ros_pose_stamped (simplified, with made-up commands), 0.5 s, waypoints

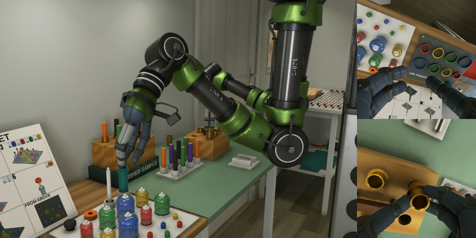R 438 -354 137, -3 11 -99, -29 95 12, 13, tips 0 -14 143, 12 17 146, -12 16 146. L 362 450 285, 27 8 -96, -10 99 5, 25, tips 0 21 145, 12 -21 146, -12 -20 146. Base. Camera -18 1077 554, 37 -89 -25, -92 -39 0
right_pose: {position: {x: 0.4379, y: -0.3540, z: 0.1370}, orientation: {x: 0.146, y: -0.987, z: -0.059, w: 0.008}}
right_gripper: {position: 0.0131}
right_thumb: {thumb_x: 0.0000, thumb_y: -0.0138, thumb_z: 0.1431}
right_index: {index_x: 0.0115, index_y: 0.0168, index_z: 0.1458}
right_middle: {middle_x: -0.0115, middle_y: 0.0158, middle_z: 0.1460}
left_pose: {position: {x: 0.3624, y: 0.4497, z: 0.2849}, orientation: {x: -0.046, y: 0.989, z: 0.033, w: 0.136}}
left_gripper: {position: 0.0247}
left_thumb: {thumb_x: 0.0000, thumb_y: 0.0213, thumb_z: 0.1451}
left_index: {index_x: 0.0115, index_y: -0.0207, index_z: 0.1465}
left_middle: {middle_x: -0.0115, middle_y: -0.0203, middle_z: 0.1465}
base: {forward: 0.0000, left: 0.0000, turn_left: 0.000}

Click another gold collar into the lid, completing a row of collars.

right_pose: {position: {x: 0.4379, y: -0.3541, z: 0.1304}, orientation: {x: 0.146, y: -0.987, z: -0.059, w: 0.006}}
right_gripper: {position: 0.0004}
right_thumb: {thumb_x: 0.0000, thumb_y: 0.0171, thumb_z: 0.1251}
right_index: {index_x: 0.0115, index_y: -0.0152, index_z: 0.1288}
right_middle: {middle_x: -0.0115, middle_y: -0.0161, middle_z: 0.1290}
left_pose: {position: {x: 0.3622, y: 0.4497, z: 0.2850}, orientation: {x: -0.046, y: 0.989, z: 0.033, w: 0.136}}
left_gripper: {position: 0.0245}
left_thumb: {thumb_x: 0.0000, thumb_y: 0.0215, thumb_z: 0.1450}
left_index: {index_x: 0.0115, index_y: -0.0208, index_z: 0.1464}
left_middle: {middle_x: -0.0115, middle_y: -0.0204, middle_z: 0.1464}
base: {forward: 0.0000, left: 0.0001, turn_left: 0.000}
